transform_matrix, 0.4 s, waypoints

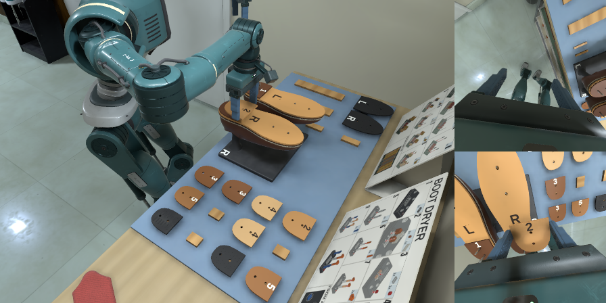R 385 -226 226, 1 -1 -100, -57 -82 0, 75. L 378 230 280, 1 1 -100, 30 -95 0, 92. Base. Camera 348 -972 786, -1 72 -70, 100 1 0
right matrix: 0.823 -0.568 0.008 0.385 -0.568 -0.823 -0.008 -0.226 0.012 0.002 -1.000 0.226; gripper: 0.075
left matrix: 0.955 0.298 0.012 0.378 0.297 -0.955 0.009 0.230 0.015 -0.005 -1.000 0.280; gripper: 0.092
base: 0.000 0.000 0.000

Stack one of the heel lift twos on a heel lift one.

right matrix: 0.823 -0.568 0.005 0.369 -0.568 -0.823 -0.005 -0.174 0.006 0.001 -1.000 0.224; gripper: 0.068
left matrix: 0.955 0.297 0.013 0.378 0.297 -0.955 0.009 0.230 0.015 -0.005 -1.000 0.279
